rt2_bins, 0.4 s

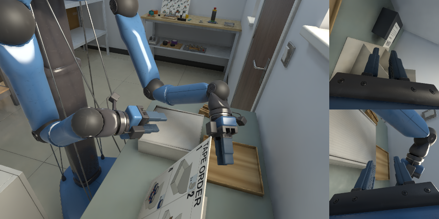R 435 -46 200, 40 84 -36, 36 22 91, 43. L 661 -29 157, 48 -68 -56, 44 -37 82, 24. Base. Camera 688 -462 607, -40 71 -59, 84 53 7

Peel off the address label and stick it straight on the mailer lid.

0 128 128 128 128 128 128 202 134 100 117 101 126 130 189 128 128 128
